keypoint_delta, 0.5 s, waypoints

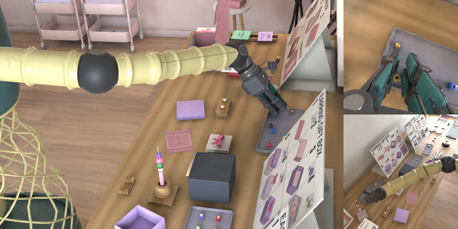R 272 912 1416, 58 80 -16, -26 0 -97, 14. Camera 945, -5 54 84, 100 8 0

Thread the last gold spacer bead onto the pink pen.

R500494500498501495501501504
